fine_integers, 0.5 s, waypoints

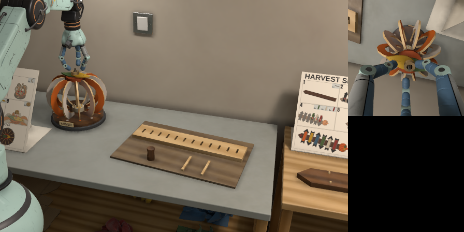R 655 58 239, 2 -1 -100, 26 97 -1, 44, tips 0 -30 146, 26 15 147, -26 15 146. Base. Camera -774 -700 831, 86 22 -45, 26 -97 3
65519,5844,23889,4018,30920,-171,4430,0,-2980,14638,2613,1542,14666,-2631,1504,14632,0,0,0

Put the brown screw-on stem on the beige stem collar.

64952,4865,24689,4018,30931,-175,3851,0,-2789,14636,2445,1396,14665,-2473,1375,14632,1,38,1
